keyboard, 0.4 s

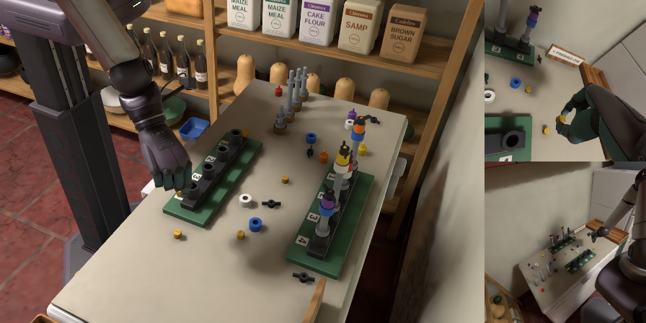R -125 595 598, 2 100 -3, 56 -3 -83, 4, tips 15 33 124, 16 60 125, 6 44 63, -10 42 56, -22 41 51. Base. Camera 739, 0 66 75, 100 0 0

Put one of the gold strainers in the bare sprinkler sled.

> d9 f33 w49 x4 middle 0 1 0 ring -1 2 0 little 0 1 -1
